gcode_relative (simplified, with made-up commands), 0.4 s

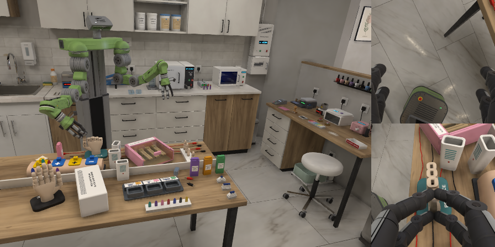R 515 -472 158, 42 55 -72, 80 -61 0, 0, tips 18 -4 147, 18 8 147, -18 8 146, -18 -6 147. L 541 283 261, 27 2 -96, 45 -89 10, 126, tips 18 74 147, 18 -74 147, -18 -74 147, -18 74 147. Base. Camera 1866 -1200 836, -56 74 -38, 78 62 5

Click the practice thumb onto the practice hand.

T1 G91 G1 X-0.1 Y0.4 Z-9.6
T1 M100 (index) 0.0 2.0 -0.6
T2 G91 G1 X-0.4 Y0.4 Z0.1
